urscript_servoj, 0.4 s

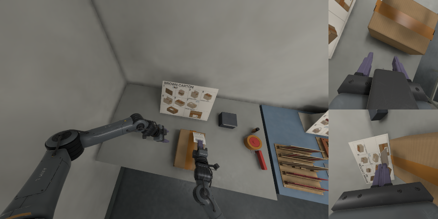R joints -33 11 -24 113 38 -19 -87, 377 -228 207, 85 -19 -50, -49 11 -87, 0. L joints 55 25 -93 85 -44 -10 48, 426 -16 173, 0 -50 -87, -100 -2 1, 58. Torso joints 704. Base. Head 0 63. Camera 223 0 977, 45 0 -89, 0 -100 0
servoj([-0.5687, 0.1843, -0.4188, 1.9763, 0.6566, -0.3275, -1.5127]) # right
rq_move(254) # right
servoj([0.9674, 0.4385, -1.6181, 1.4793, -0.7622, -0.1752, 0.8306]) # left
rq_move(99) # left
set_torso([0.704])
set_base([0.000, 0.000, 0.0000])
set_head([-0.0011, 1.1007])

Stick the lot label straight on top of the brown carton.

servoj([-0.5539, -0.0125, -0.5555, 1.9882, 0.8316, -0.4452, -1.7675]) # right
rq_move(255) # right
servoj([0.9744, 0.4220, -1.5917, 1.4816, -0.7689, -0.2037, 0.8843]) # left
rq_move(115) # left
set_base([0.000, 0.000, 0.0001])
